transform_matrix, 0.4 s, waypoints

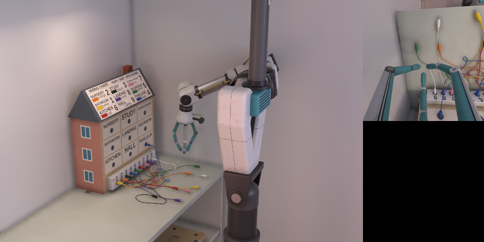R 483 -580 93, 8 -7 -99, 55 83 -2, 19, tips 0 -16 200, 14 8 200, -14 8 199. Base. Camera -472 1439 1011, 41 -85 -33, -90 -43 -1
matrix: -0.828 0.555 0.079 0.483 0.550 0.832 -0.072 -0.580 -0.106 -0.016 -0.994 0.093; gripper: 0.019; thumb: 0.000 -0.016 0.200; index: 0.014 0.008 0.200; middle: -0.014 0.008 0.199
base: 0.000 0.000 0.000

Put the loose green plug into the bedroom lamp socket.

matrix: -0.226 0.948 -0.225 0.465 0.973 0.230 -0.011 -0.595 0.042 -0.221 -0.974 0.076; thumb: 0.000 -0.016 0.199; index: 0.015 0.008 0.199
